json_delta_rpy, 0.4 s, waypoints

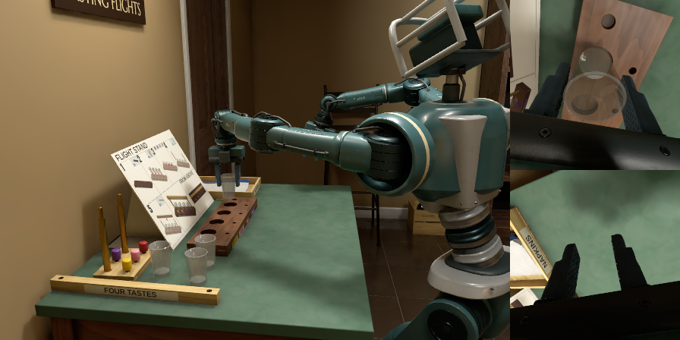R 623 -160 137, 24 18 -95, -78 -54 -30, 35. L 641 218 105, -1 -1 -100, -77 -64 1, 51. Base. Camera -461 1009 488, 75 -62 -25, -64 -77 -3

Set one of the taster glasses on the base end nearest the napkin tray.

{"right": {"position": {"x": 0.2, "y": 0.2, "z": -0.1}}, "left": {"position": {"x": -5.6, "y": 2.1, "z": -16.1}, "rotation": {"roll": -0.1, "pitch": -0.5, "yaw": 0.0}, "grip": 0.45}, "base": {"forward": 0.0, "left": 0.2, "turn_left": 0.0}}
